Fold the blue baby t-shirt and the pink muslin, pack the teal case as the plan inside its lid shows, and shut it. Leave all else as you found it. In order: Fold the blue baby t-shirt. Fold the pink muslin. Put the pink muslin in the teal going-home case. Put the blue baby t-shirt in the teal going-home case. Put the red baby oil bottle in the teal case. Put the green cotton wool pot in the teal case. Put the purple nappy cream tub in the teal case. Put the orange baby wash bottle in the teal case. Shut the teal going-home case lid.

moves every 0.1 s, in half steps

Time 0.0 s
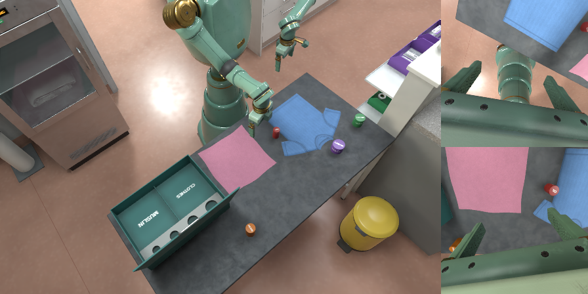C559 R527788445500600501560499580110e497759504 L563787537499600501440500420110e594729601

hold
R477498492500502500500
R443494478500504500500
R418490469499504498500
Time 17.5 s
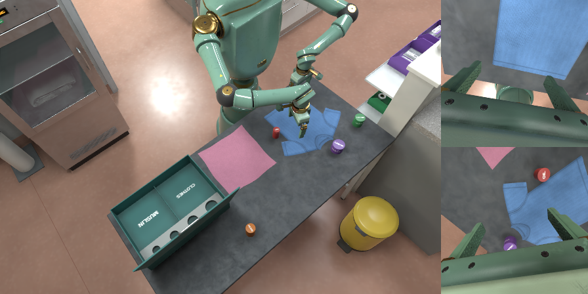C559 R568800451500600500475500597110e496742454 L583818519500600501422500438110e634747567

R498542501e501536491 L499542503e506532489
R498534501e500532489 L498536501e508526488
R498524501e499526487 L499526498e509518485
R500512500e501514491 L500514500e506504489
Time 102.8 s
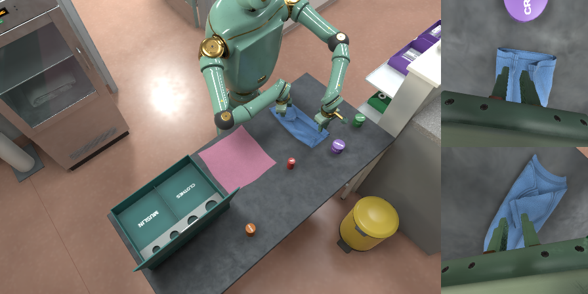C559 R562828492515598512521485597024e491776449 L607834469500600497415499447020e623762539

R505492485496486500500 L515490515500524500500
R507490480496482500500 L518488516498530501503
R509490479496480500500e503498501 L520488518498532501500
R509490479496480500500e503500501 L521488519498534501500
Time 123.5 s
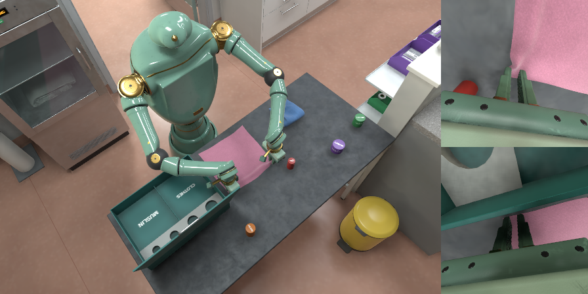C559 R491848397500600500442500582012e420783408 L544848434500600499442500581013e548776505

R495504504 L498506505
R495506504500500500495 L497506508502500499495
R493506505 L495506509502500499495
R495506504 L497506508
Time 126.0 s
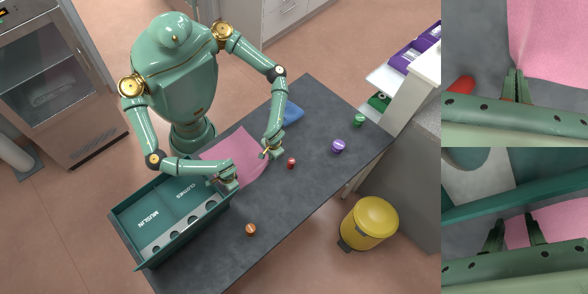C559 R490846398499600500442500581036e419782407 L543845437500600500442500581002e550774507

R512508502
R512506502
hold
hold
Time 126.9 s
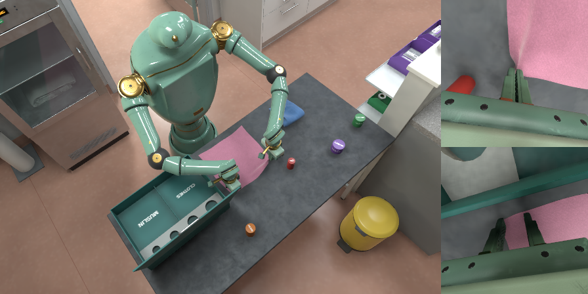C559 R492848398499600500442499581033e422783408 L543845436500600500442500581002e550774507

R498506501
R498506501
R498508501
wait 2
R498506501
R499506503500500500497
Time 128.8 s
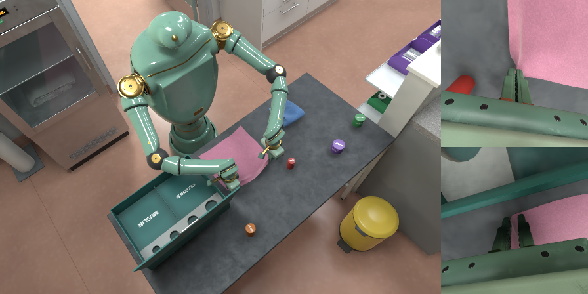C559 R491848399500600500442500581013e420783408 L542845437500600500442500581002e550774507

hold
R495506504500500500495
R496506506500500500495
R496508506
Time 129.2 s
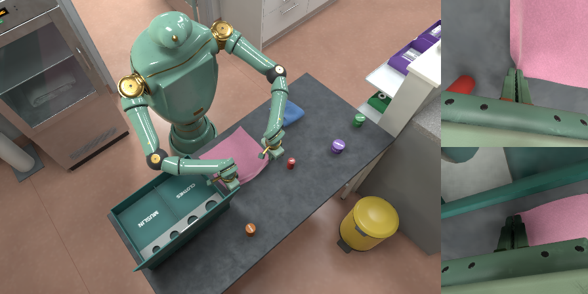C559 R491848400500600500442500581002e420784408 L543845437500600500442500581002e550774507

hold
hold
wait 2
R494484507500498500500 L496480506
R489462511499498498500 L492462512497500499500
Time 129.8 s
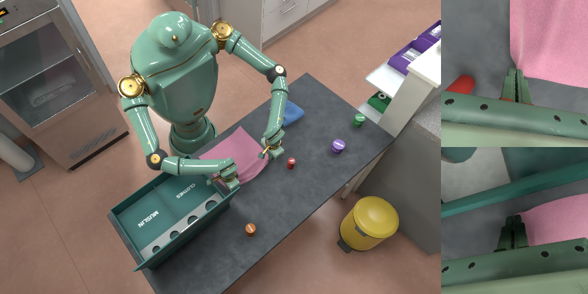C559 R490847401499600500442500581002e419783407 L542844437500600500442500582002e551774507

R488452514 L490456517
R487456516497500499500 L488460518499498498500
R487464516497500499500 L486464519499498498500
R488466518497498499500 L484466520
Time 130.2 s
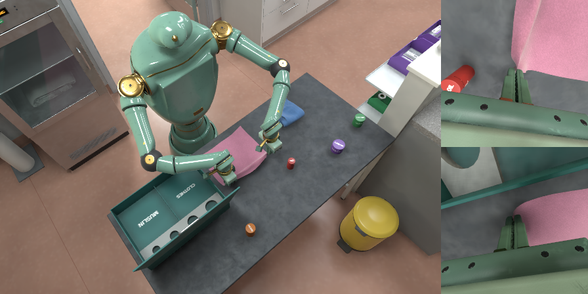C559 R488838403501600498441502581002e415779404 L540835440502600498441503581002e555769511

R484468520 L484470524497500499500
R481470523499498498500 L482472525
R481474523499500498500 L481474527499498498500
R480476526497500499500 L479476528499498498500
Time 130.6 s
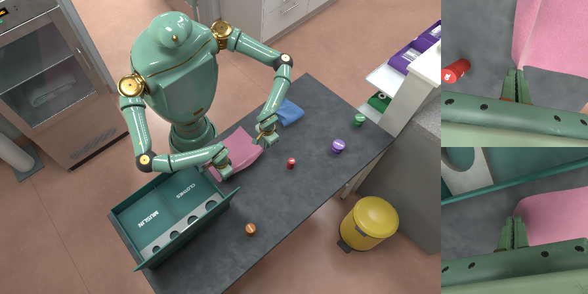C559 R484832408503600497440504580002e411776402 L536829445503600496441505581002e558766515

R479478526 L477478529
R479480528499498498500 L476480532497500499500
R479482526499498498500 L475486532
R477486529 L477488533499498498500
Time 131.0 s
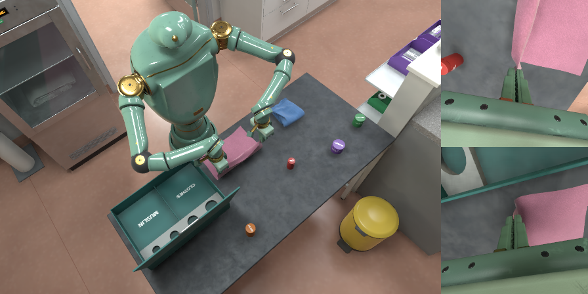C559 R481828413504600495440506580002e408774400 L532825451504600495441507580002e560763520

R477488529497500499500 L475490534499498498500
R476492530 L475492534
R476494530497500499500 L473496535497500499500
R476496530 L473498535
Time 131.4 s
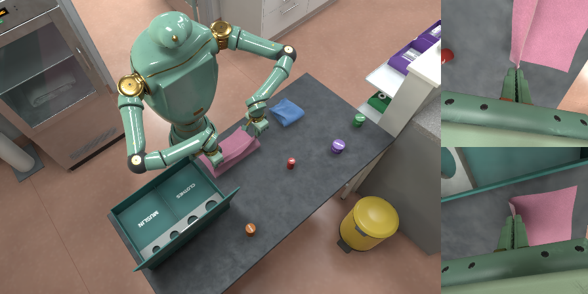C559 R475826419505600493440509580002e404773399 L526823459505600493440509580002e562762523

R476498532499498498500 L475502534
R476500532499498498500 L475504534499500498500
R476506530497498499500 L475508534497498499500
R477508529 L475510534497498499500
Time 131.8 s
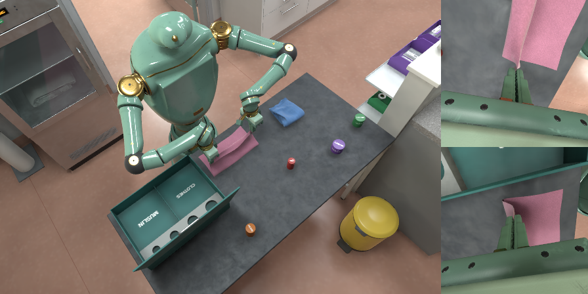C559 R470826426507599492439511579002e402773399 L521824466507599492440511579002e563762526

R479510528497500499500 L475514534
R479512526 L476514532499500498500
R479516526 L477518529498500496500
R480518526499498498500 L479520528497498497500
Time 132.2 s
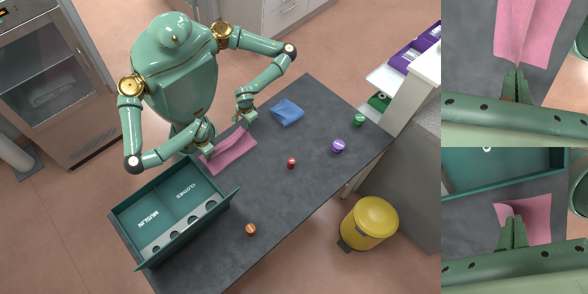C559 R466829431507599490439512578002e400774399 L516828473508599491440512579002e563764528

R481522523 L479524528
R481524523497498499500e490526508 L481526527
R482526520497500499500 L484528524499500498500
R484528520497500499500 L485530521497500497500
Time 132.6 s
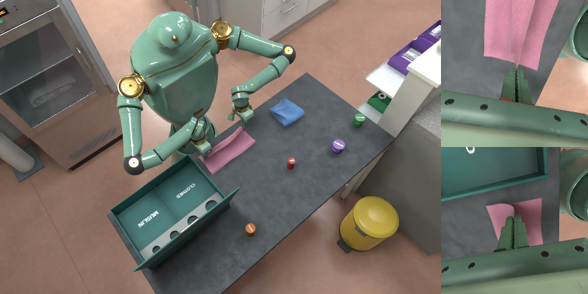C559 R462834436509599489439514578002e398779401 L512833478509599489439514578002e562768530

R485530517497500499500 L484534520
R487534516497498497500 L486538519497498499500
R488542514 L489544515497498499500
R489544511 L491546515
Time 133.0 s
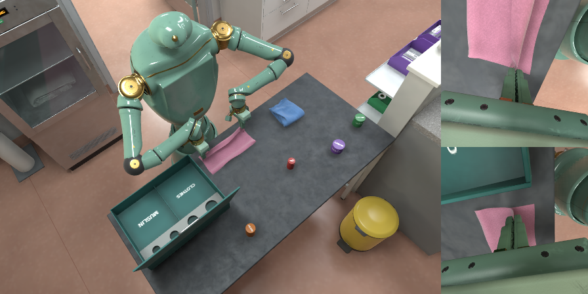C559 R460841439510599487438516577002e396785403 L509841482510599487439516577002e561774531

R494530507 L495530509499500498500
L498510505499500498500
hold
hold
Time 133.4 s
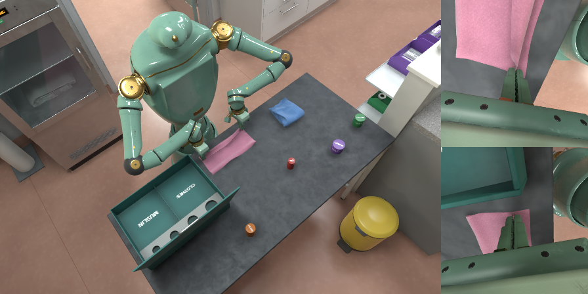C559 R459845440510599487438516577002e395787405 L509845483511599487439517577002e560777532

R506476489 L507476491
R515454474 L518454480
R527444461 L528440469
R535448453498500501500 L535442459
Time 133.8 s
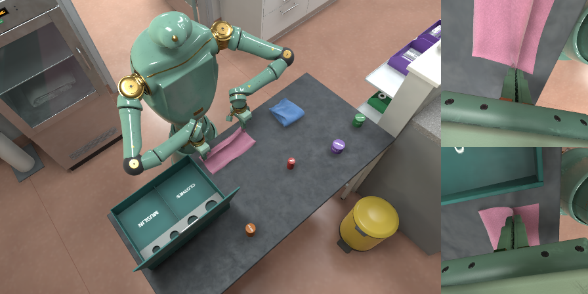C559 R462838436510599487438516577002e397782402 L512837479510599486439517577002e562771531

R541456448 L541450453
R539468449 L539462453
R529482460 L528478464
R516496476 L515494483
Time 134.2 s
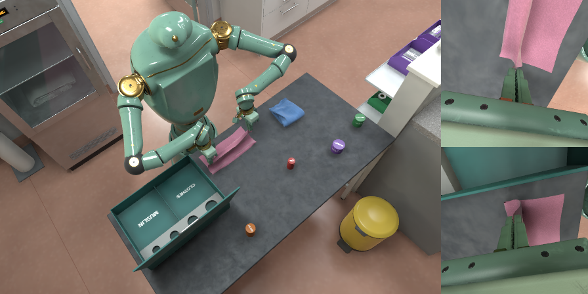C559 R470831427510599487438517577002e400776400 L519830470510599487439517577002e563765529

R498516501 L496516506
R482534520 L481534527
R472544531 L472548538
R472546531 L471552538
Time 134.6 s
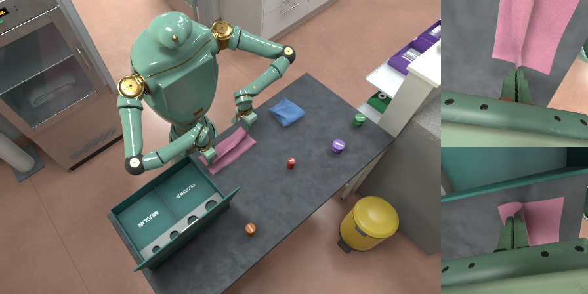C559 R469835428510599487438517577002e399780401 L517834472511599487439517577002e562769530

R476544525 L475552534
R481540521 L481546527
R486530514e488526512 L488534518
R492520508 L492522512
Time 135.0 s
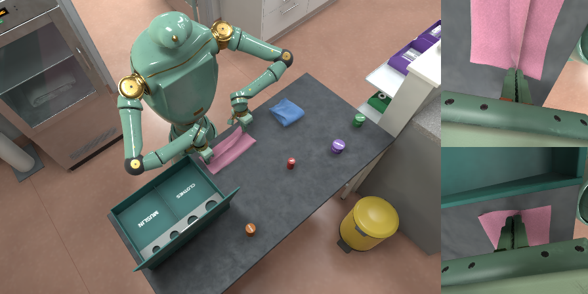C559 R464844433510599487438517577002e397786404 L512844479511599486439517577002e560776531

hold
R497504499
hold
hold
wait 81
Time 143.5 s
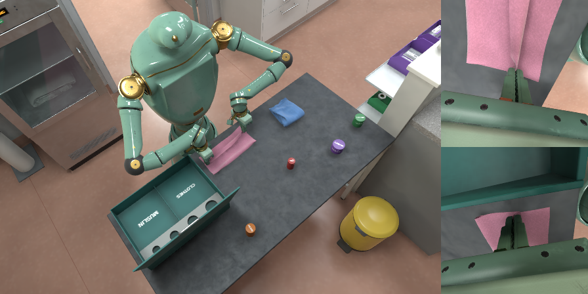C559 R464846433510599487438517577002e396787404 L511845479510599486439517577002e560777532

R496498502490500491500 L499500503490500491500
R498498505478500483500 L494498502480500482500
R496496506472500479500 L493498505473500477500
R498496505471500477500 L496498506473500477500
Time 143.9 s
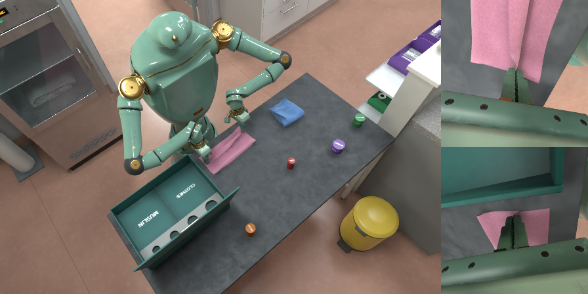C559 R464845434520595475440532574002e395789406 L511845479520595475441532574002e559780532

R497498503473500477500 L497498503471500477500
R496498506474500479509 L495496504474500479515
R494494507 L494494507485500489509
R493494509500500500504 L493496509500500500500
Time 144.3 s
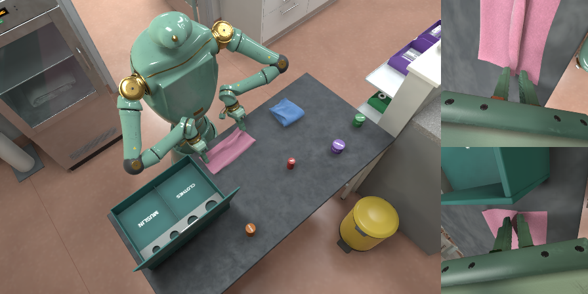C559 R463844435532586460446552566011e392794409 L510844480532586460447551567010e557786534

R491500510514500512500 L492502512514500512505
R488506514523500519500 L488504514522500517500
R487508516526500521500 L487506516526500520500
R486508519526500521500 L484506518529500523500
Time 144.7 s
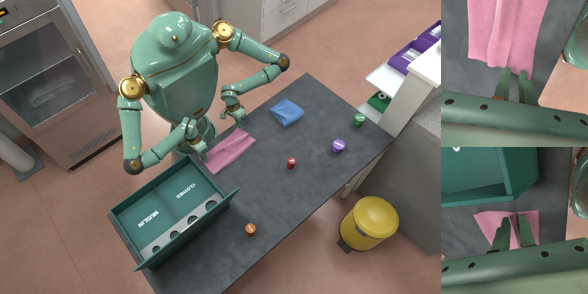C559 R461845438522593472441536573016e393792407 L508845483522593472442536573015e558783533

R485506521529500523500 L484506520529500523500
R484504518529502523500 L484506520529500523500
R485502517526502521500 L485504517526500521500
R485502517524500520500 L487502516524500520500
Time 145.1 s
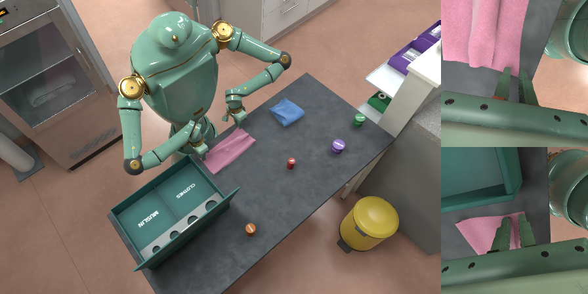C559 R458846442506599492438511578016e394789406 L505846487507599492438511578015e559779532

R487498516517500515500 L489498515517500515500
R490492513509500507503 L490492513509500507503
R494478507 L494476507
R500462500 L498460501
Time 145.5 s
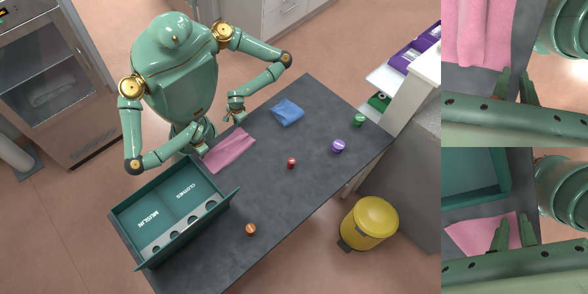C559 R456844444500600500437500578019e396787405 L503844489500600500438500578018e560777532

R510446487 L510444487
R520436474501500502503 L520436474500500500504
R530432463 L530434463
R533442460 L531442461
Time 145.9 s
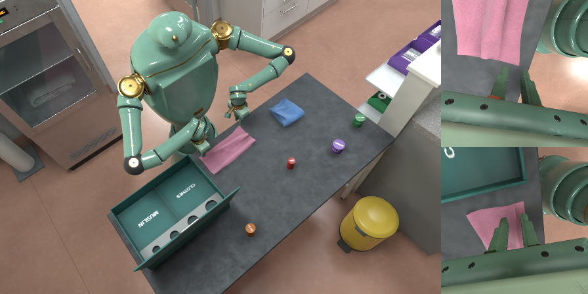C559 R460832439500600500437499578022e399778400 L507832485500600500438500578022e562768530

R521464474 L520464474
L507486491
hold
hold
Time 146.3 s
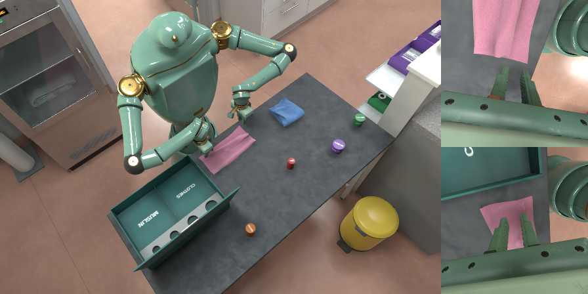C559 R462827436499600500437499578022e401774399 L509827481500600500438500578022e563764529

hold
L500500500
L500502500
hold
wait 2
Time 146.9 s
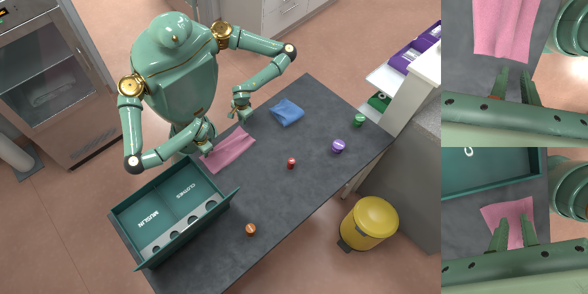C559 R462827436499600500437499578022e401774399 L509828481500600500438500578022e563764529

R508508503500500500497 L497506488500500500497
R517518510 L498516475
R528528516499500498497 L497526458500500500497
R534534520499500498493 L495532448500500500493
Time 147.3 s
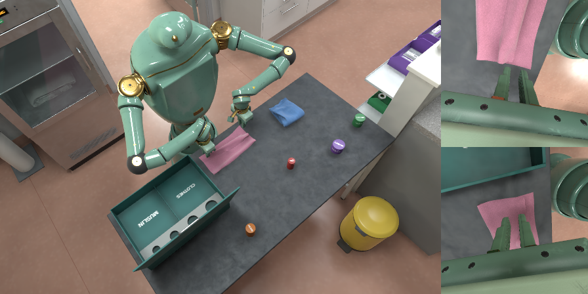C559 R466831438499600500437499578016e404777401 L509831476500600500438500578016e561766525

R537538521 L493536442
R537540521 L494538444
R525546518500500500500 L495546457
R511550511e505542522 L495550474
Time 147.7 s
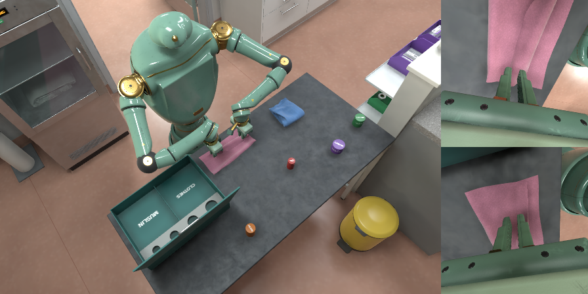C559 R473840442499600500438499578012e411783405 L508840465500600501438499578012e556772517

R502544506 L495546489500500500500
R500534504502500499503 L495536498501500502503
R499516503 L496520502
R498506501500500500495 L499508503498500501495
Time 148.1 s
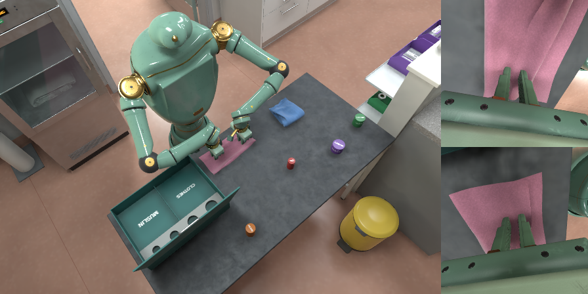C559 R473847443499600501438498578015e410789408 L507847464499600502438498578015e554778516

hold
hold
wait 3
R498500501 L500500500
R498502501 L500502500
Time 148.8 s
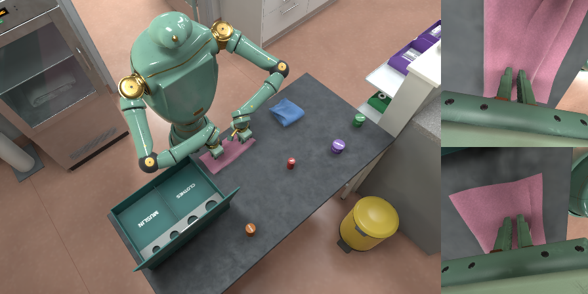C559 R473848443499600501438499578010e410789408 L507848464499600501438499578010e554778517

hold
R500502500 L498504501
R500504500
hold
R500502500 L500502500
R499502503500500500505 L499502503500500500506
